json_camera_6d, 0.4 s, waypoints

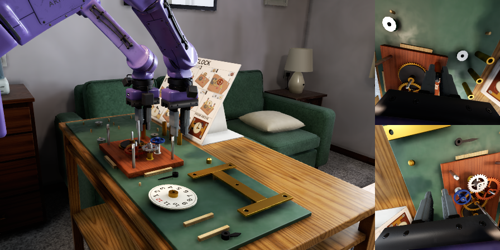R -24 16 916, -2 96 30, -84 14 -52, 22. L -143 3 1025, -3 95 30, 84 -14 53, 15. Base. Camera 1179, 3 -95 -30
{"right": {"position": [-0.024, 0.016, 0.916], "rotation": [0.537, 0.262, -0.802, -0.843, 0.139, -0.520], "gripper": 0.022}, "left": {"position": [-0.143, 0.003, 1.025], "rotation": [-0.543, -0.263, 0.798, 0.839, -0.139, 0.525], "gripper": 0.015}, "base": [0.000, 0.000, 0.000]}

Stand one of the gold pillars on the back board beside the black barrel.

{"right": {"position": [-0.024, 0.016, 0.916], "rotation": [0.544, 0.267, -0.795, -0.839, 0.143, -0.525], "gripper": 0.022}, "left": {"position": [-0.143, 0.004, 1.025], "rotation": [-0.546, -0.267, 0.794, 0.837, -0.137, 0.529], "gripper": 0.028}, "base": [0.000, 0.000, 0.000]}
